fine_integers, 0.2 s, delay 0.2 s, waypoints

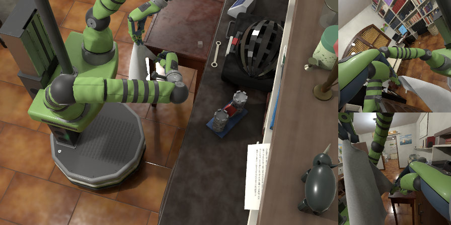R 449 -53 1331, -64 36 -68, 17 93 34, 0, tips 16 44 145, 14 53 145, 6 33 70. L 403 -97 1492, 0 -36 -93, 73 63 -25, 0, tips 16 -32 147, 15 -43 145, 7 -36 67. Camera 739 -908 2548, -13 47 -88, 96 28 1
44892,-5323,133052,-444,-23690,-4934,0,1606,4359,14476,1437,5327,14467,644,3342,7032,40303,-9686,149188,11810,27011,-5069,0,1639,-3186,14680,1478,-4323,14516,661,-3649,6692

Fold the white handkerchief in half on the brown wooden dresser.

44894,-5320,133088,-534,-23666,-4971,0,1850,7515,13651,2056,2021,12678,733,3338,6764,40309,-9771,149169,11715,26935,-5148,0,1746,-6319,14163,2197,-1106,12499,685,-3601,6601
